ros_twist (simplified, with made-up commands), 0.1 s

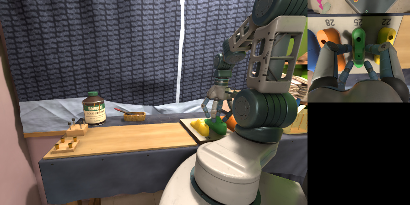R 136 -377 82, 2 -1 -100, 100 -8 2, 55, tips 0 -38 157, 37 0 157, 0 36 157, -36 0 157. Base. Camera 55 339 324, 51 -82 -25, -85 -53 1

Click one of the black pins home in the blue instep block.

twist: {linear: {x: 0.064, y: 0.021, z: 0.122}, angular: {x: 0.00, y: 0.00, z: 0.00}}
gripper: {position: 0.038}
thumb: {thumb_x: 0.000, thumb_y: 0.032, thumb_z: -0.001}
index: {index_x: -0.035, index_y: 0.000, index_z: -0.001}
middle: {middle_x: 0.000, middle_y: -0.032, middle_z: -0.001}
ring: {ring_x: 0.028, ring_y: 0.000, ring_z: -0.001}
cmd_vel: {linear: {x: 0.000, y: 0.000}, angular: {z: 0.00}}
